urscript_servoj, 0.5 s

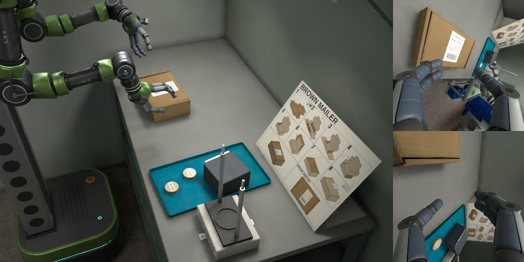R joints 5 -16 115 1 -84 -7, 495 -246 950, 81 1 -58, 58 3 81, 59, tips 0 -39 146, 12 38 147, -12 38 146. L joints 2 -5 104 79 -74 102, 500 44 1014, 23 -63 -74, 26 -70 67, 60, tips 0 39 145, 12 -38 147, -12 -38 147. Torso joints 751. Base. Camera 175 -1364 1814, 28 70 -66, 93 -37 0
servoj([0.0929, -0.2852, 2.0095, 0.0124, -1.4735, -0.1211]) # right
rq_move(135) # right
set_thumb([0.000, -0.039, 0.146]) # right
set_index([0.012, 0.038, 0.147]) # right
set_middle([-0.012, 0.038, 0.146]) # right
servoj([0.0378, -0.0869, 1.8166, 1.3767, -1.2853, 1.7830]) # left
rq_move(134) # left
set_thumb([0.000, 0.039, 0.145]) # left
set_index([0.012, -0.038, 0.147]) # left
set_middle([-0.012, -0.038, 0.147]) # left
set_torso([0.751])
set_base([0.000, 0.000, 0.0000])

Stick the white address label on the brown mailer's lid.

halt
